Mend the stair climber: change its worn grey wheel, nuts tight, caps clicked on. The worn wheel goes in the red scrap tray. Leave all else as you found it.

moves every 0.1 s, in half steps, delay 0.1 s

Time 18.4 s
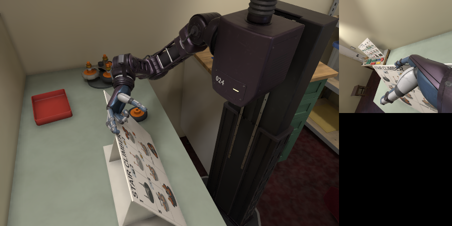C540 R471613375562520424424539449081t513490603i521587605m512584605r491534556l482532550e485630475

R497506497m483510498
R493500498507502493500m482511497
R487486498507502496500m482511497
R479470501507504499500t500506501i500495500m492498499
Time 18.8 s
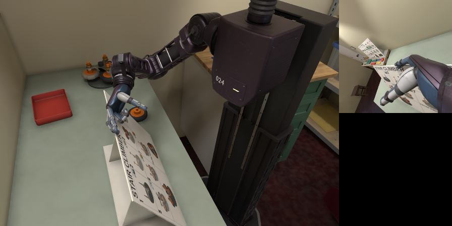C540 R471612375562520424424540449081t513489603i520586605m508586606r491534556l482532550e484629474

R463450504507510502500t500512501i500490500m500491499
R444434511508514509500t500515501m506490500
R421442518511520517500t500512500i500495498m505488500
R398460529513524523500t500512500i500493499m502488500
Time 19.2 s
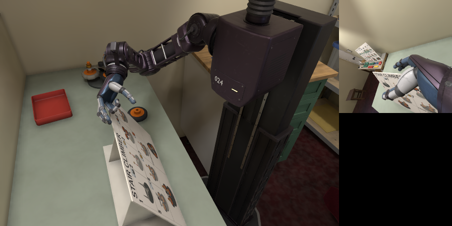C540 R464603377557525422420540455064t513501605i520576606m503579605r491534556l482532550e477623474

R385490541513528526500t500513500i500489500m501488500
R385510549516528526500t500512500i500488500m500488500
R387524558517528525500t500510500i500488500m500490500
R391526565520528525500t500507499i500496500m500495499r500500499
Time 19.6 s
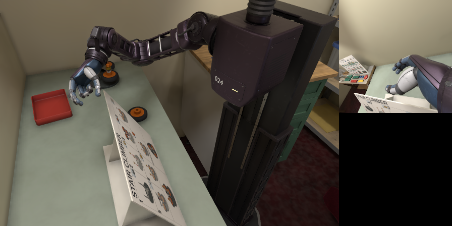C540 R441600385537541417408529473036t513516605i520565605m505564605r491534556l482532550e472615477

R398528570519528523500t503527491i499486497m499486495r500500498l500500498
R401528575520528522500t501510497i499494498m500494498r500500499l500500499
R406528581522526521500t503525489i498484495m500486495r500500498l500501498
R410526588525526518500t498486505i501505502m501506503r500500501l500500501
